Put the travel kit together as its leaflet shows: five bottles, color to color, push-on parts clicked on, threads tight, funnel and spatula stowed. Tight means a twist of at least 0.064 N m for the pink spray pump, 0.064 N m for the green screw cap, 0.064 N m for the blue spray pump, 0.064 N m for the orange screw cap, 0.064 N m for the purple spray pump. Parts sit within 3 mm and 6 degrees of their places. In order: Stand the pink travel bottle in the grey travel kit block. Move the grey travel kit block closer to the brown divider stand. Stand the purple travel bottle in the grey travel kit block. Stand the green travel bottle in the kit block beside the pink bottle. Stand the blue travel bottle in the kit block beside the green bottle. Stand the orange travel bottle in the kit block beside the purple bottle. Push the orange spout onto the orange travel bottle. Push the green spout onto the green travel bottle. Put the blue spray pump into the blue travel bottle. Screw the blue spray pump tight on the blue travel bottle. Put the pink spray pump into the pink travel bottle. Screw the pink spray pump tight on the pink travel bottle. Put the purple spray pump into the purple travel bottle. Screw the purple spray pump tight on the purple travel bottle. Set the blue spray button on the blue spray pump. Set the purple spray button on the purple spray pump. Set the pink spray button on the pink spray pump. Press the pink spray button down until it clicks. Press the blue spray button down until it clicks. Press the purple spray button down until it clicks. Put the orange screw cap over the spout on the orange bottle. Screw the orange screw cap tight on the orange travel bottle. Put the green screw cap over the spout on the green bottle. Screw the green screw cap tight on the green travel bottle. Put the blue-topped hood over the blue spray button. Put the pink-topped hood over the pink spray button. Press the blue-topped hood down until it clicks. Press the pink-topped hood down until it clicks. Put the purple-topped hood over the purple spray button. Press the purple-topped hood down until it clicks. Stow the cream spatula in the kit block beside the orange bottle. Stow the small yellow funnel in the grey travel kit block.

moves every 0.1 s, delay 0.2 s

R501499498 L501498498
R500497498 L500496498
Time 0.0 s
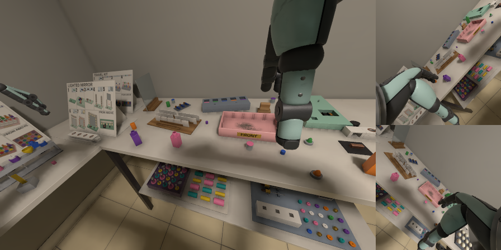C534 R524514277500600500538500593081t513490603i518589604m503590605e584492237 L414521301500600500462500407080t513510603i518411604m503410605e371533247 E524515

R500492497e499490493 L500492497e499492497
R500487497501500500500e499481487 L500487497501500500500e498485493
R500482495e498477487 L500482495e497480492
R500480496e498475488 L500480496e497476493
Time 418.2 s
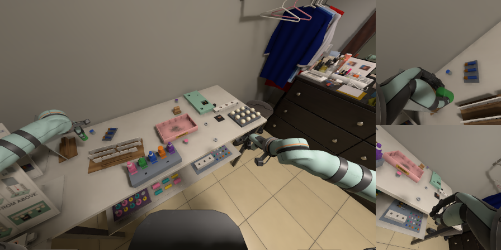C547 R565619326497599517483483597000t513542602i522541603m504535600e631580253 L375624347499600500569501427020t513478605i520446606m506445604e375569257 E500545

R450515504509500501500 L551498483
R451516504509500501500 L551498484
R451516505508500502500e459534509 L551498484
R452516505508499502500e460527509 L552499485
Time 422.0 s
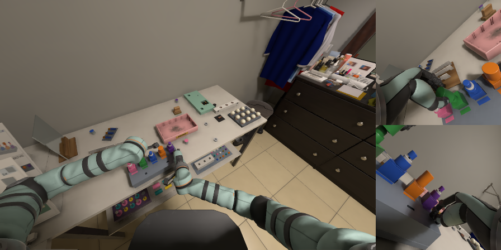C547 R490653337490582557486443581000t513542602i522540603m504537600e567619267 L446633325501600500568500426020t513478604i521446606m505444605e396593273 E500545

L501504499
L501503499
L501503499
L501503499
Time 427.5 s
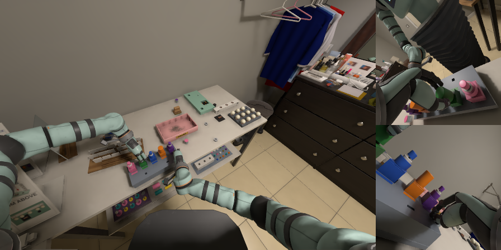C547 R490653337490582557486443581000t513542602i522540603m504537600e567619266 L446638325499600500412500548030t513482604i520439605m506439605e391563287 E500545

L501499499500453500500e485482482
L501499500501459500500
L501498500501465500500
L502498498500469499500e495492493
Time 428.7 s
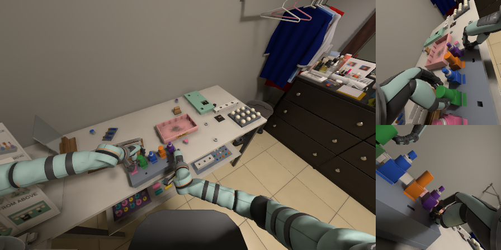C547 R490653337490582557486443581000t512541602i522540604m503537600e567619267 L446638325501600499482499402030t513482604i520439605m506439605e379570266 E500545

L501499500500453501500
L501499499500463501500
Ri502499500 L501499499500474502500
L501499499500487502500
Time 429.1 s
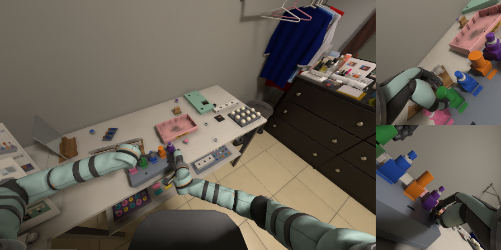C547 R490653337490582557486443581000t512541602i522540603m503537600e567619267 L446638325502600500551499414030t513482604i520439605m506439605e389588270 E500545

hold
hold
Ri502498499 Lt500497500i500503500m500503500
Lt500495500i500505500m500504500
Lm500504500
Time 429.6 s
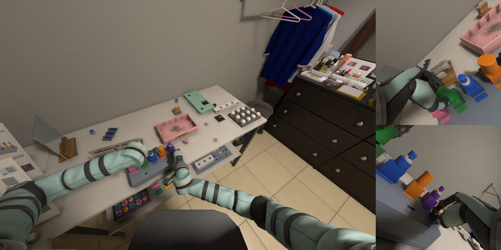C547 R490653337490582557486443581000t512541602i522540603m503537600e567619267 L446638325500600500565500424030t513482604i520439605m506439605e395595271 E500545

Rt495493501 Lt500496500i500505500m500504500
Lt500501500i499500500m500504500
Lm500504501
Lt500498499i499502499m500499500
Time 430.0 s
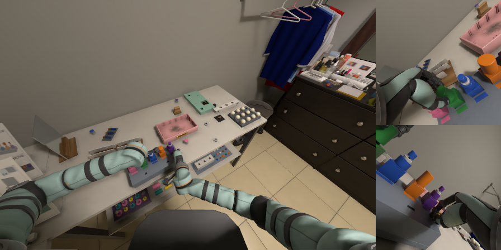C547 R490653337490582557486443581000t512541602i522540603m503537600e567619267 L446638325500600500565500424023t513478605i521443606m506443605e395595271 E500545

Rt495493502 Lt500492498i500504499m500500499
Lt501489498i500505499m500502499
Ri501498499 Lt501492499
L501498499500501500500t501492499i499505499m499503499
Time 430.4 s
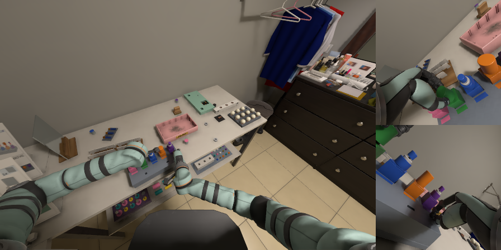C547 R490653337490582557486443581000t512541601i522540603m503537600e567619267 L446638325500600500565500424022t513478604i520443605m506444605e395595271 E500545

L501498499500510500500
L501499499500520500500
L501499500500531500500t500492498i499506499
L501499500500540500500t500491498m500503499
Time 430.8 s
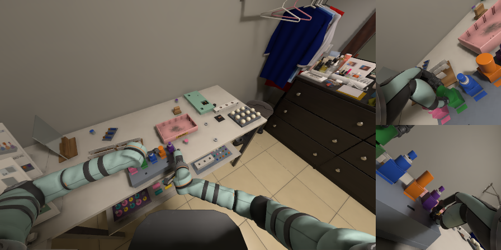C547 R490653337490582557486443581000t512541601i522539603m503537600e567619267 L446638325500600500560500420021t513478605i520443605m505445605e394593271 E500545

L500499499500544500500t500489497i500507499
Rm498505504 L501498499499544499500t501489497m500504499e477460492
L501499499499544499500i499507498
L501499499500544500500
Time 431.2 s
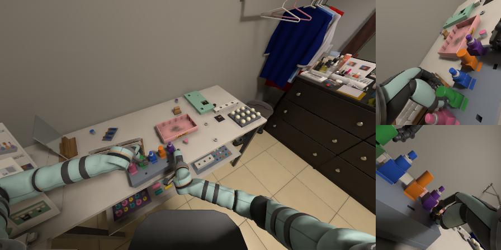C547 R490653337490582557486443581000t512541601i522539603m503537600e567619267 L446639325499600500508500400020t513477605i520444606m505445605e383580267 E500545

L501499499500544499500
Rt496493502 L501500499499543499500
L501499500499538499500e506463524
L500499501500533500500
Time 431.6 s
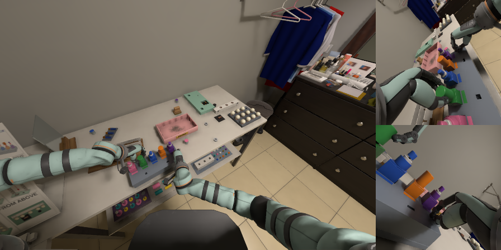C547 R490653337490582557486443581000t512541601i522539603m503537601e567619267 L446639325500600500443500418020t513477604i520444605m505445605e378564267 E500545

L499499501500532501500
L500499500500538501500
L502499499500543499500
L502499498499544499500
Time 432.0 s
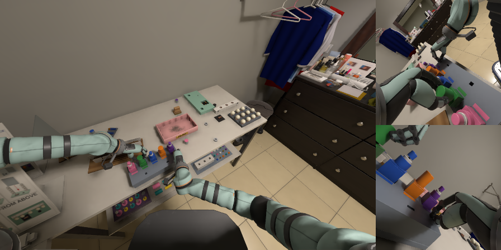C547 R490653337490582557486443581000t512541601i522539603m503537601e567619267 L446639325499600500409499459020t513477604i520444605m505445605e381554276 E500545

L502499498499544500500
L502499499500544500500
Rm497506504 L501499499500544500500
L501499499500544501500e525504526
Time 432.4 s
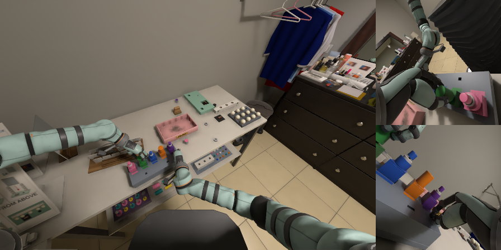C547 R490653337490582557486443581000t512541601i522539603m503537601e567619267 L446639325500600500403500524020t513477604i520444605m505445605e386562282 E500545

L501499499500540501500
L500499499500531501500
Rt496493501 L501499499500521501500t500494498i499504499m500502499
L501499499500510501500t500499500i500501500m500501500
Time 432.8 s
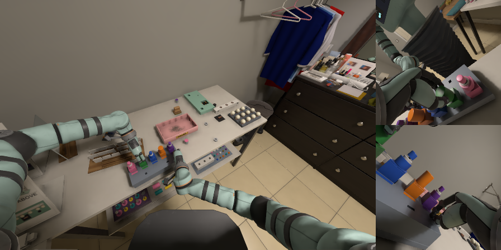C547 R490653337490582557486443581000t512541601i522539603m503537601e567619267 L446639325501600500438501578020t513477604i520444605m505445605e396564292 E500545

Lt500501500i500499500m500499500
Rt497493502 Lt500501500i500498500m500498500
Lt500501500i500498500m500497500
Lt500502500i500497500m500497500
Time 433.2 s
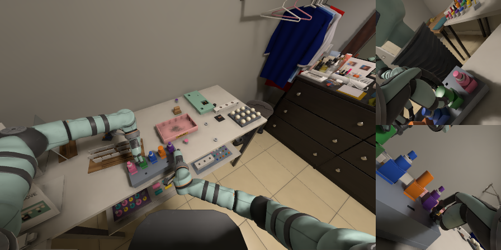C547 R490653337490582557486443581000t512540601i521539603m503537601e567619266 L446639325501600500454501589022t513479605i520443606m505445605e399565294 E500545

Lt500503500m500497500
Rt497493502
Lm500498500
hold
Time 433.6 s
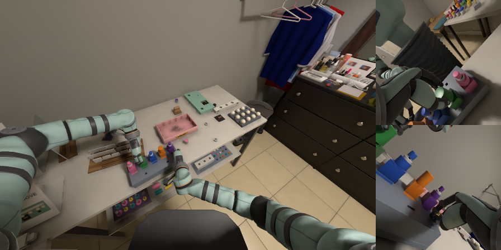C547 R490653337490582557486443581000t512540601i521539603m503537601e567619267 L446639325500600500454500589027t513481605i520440605m505442605e399565294 E500545

Lm501499500
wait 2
L501499500500490500500
L501499500500478500500
L501498499500466500500e481496484
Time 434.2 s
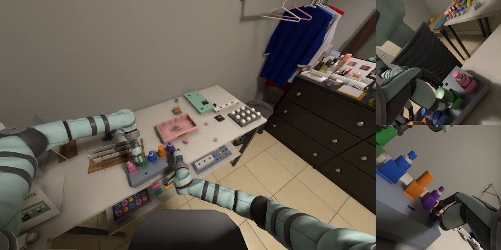C547 R490653337490582557486443581000t512540601i521539603m503537601e567619267 L446639325500600500454500589030t513482605i520440606m506440605e399565294 E500545

L501498500500456500500
Rm496506504 L501499500500452500500
L501498500500452500500
L501498500501451500500e479487475
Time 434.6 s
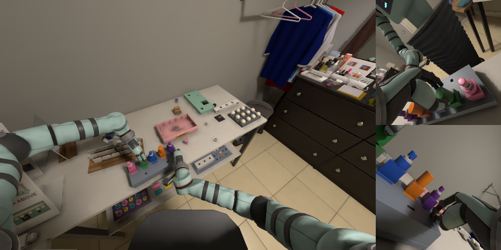C547 R490653337490582557486443581000t512540601i521539603m503537601e567619267 L446639325500600500417500556030t513482605i520440605m506440605e391563287 E500545

L501499500501452500500
Rt497493501 L501499500501459499500
L501498500501467499500e495480496
Rm496506504 L501498499500471500500e498485499
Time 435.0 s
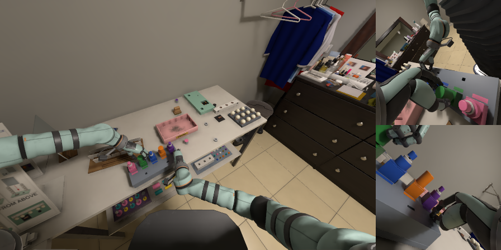C547 R490653337490582557486443581000t512540601i521539603m503537601e567619267 L446639325499600500403499477030t513482605i520440605m506440605e382557276 E500545

L503498498499470499500e493507487
L502498499500468499500e490528476
Rt498493502 L499499500501466501500
L499499501501461501500
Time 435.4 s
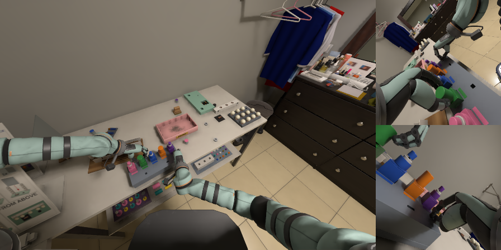C547 R490653337490582557486443581000t512539600i521539602m503537601e567619267 L446639325500600499420499440030t513482605i520440605m506440605e380555274 E500545

L500498501501455500500
L501498501501451500500
L500499501501450501500
L500499500500451501500e524539511
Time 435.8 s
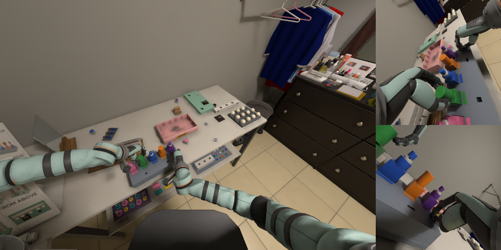C547 R490653337490582557486443581000t512538600i521539602m503538601e567619267 L446639325501600499467499406030t513482605i520440605m506440605e379569267 E500545

Rt499498501i501498500m498502502 L501499500500452501500
Rt500499501i500498500m500499500 L501499500500459502500
Rm501497499 L501499499500470502500e525526509
Rt501500501i500499500 L501499499500483501500
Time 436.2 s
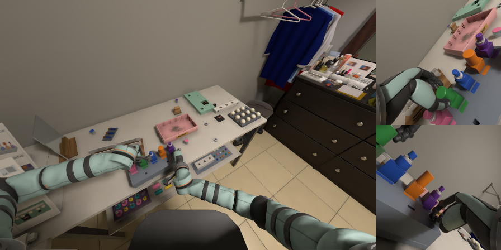C547 R490653337490582557486443581000t511538600i521538602m501543605e567619267 L446639325502600500540499408030t513482605i520440605m506440605e388586270 E500545

Rm502497499
Rt502501501i499499500 L501499499
Lt500498500i500502500m500501500
Lt500495500i500506500m500505500
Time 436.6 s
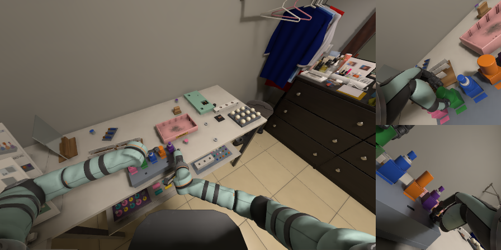C547 R490653337490582557486443581000t511538601i521538603m502542605e567619267 L446639325501600500565500424030t513482605i520440605m506440605e395593272 E500545

Rm501497499 Lt500495500
Rt501500501 Lt500495500i500506500m500505500
Lt500501500i500501500m500505500
Rt502501501i498498500m502496499 Lt500498499i500502499m500501500
